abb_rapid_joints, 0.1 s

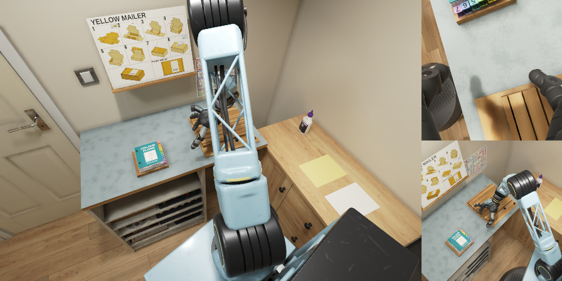R joints 26 42 -15 113 58 53 -45, 603 -230 126, 24 51 -83, 79 -60 -14, 114, tips 0 -72 176, 30 125 157, 0 65 178, -30 121 160. Torso joints 618. Camera 1 154 907, 51 -41 -76, -63 -78 0
MoveAbsJ [26.1,41.8,-14.6,112.6,57.9,53.5,-45.2], vmax, fine, tool0;
g_MoveTo 113.7;
Set_thumb [0.0,-72.4,176.4];
Set_index [30.3,124.9,156.7];
Set_middle [0.0,64.7,178.0];
Set_ring [-30.3,121.0,160.3];
Set_torso [618.2];

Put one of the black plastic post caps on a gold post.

MoveAbsJ [24.1,42.1,-16.5,110.0,50.2,53.7,-46.6], vmax, fine, tool0;
g_MoveTo 96.6;
Set_thumb [0.0,-64.4,175.4];
Set_index [30.3,124.6,156.4];
Set_middle [0.0,53.6,178.0];
Set_ring [-30.3,124.8,156.6];
